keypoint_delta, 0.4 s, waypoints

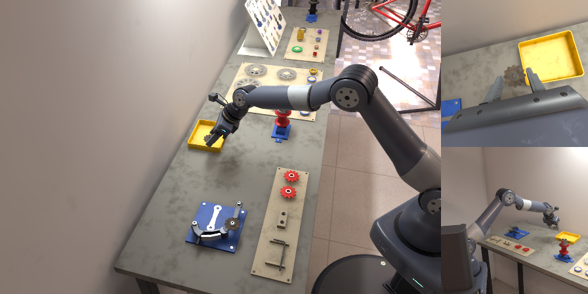R -69 834 965, -54 83 13, 21 -1 98, 51. Base. Camera 929, -3 67 74, 100 4 0

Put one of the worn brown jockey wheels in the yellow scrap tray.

R474530578495496511500497501 B500500500
